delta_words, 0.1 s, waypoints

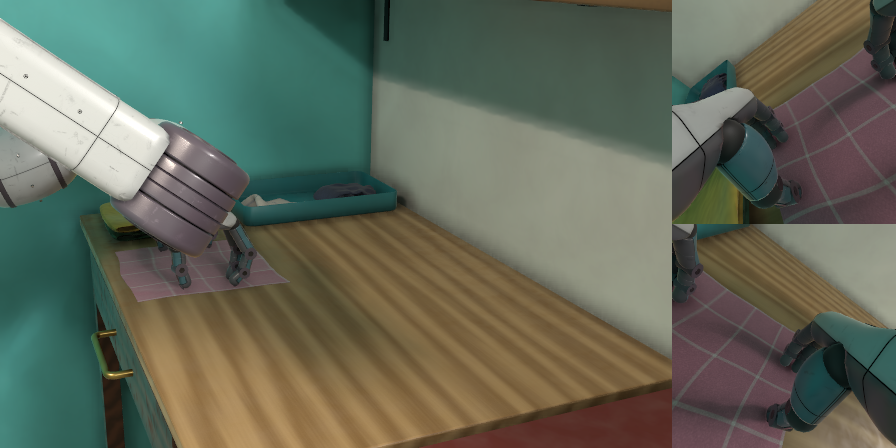R -211 523 1344, 0 100 -1, 93 0 36, 62, tips 21 17 153, 30 99 154, 6 99 154. L -284 523 1531, 1 100 1, -93 1 -36, 62, tips 21 -16 153, 30 -99 155, 6 -99 154. Base. Camera 543, 0 30 95, 100 -1 0

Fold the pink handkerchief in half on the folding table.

R left 1 down 5 tipaway 0t500500500i500500500m500500500 L left 1 down 5 tipaway 0 open 1t500500500i500500500m500500500 B500500500
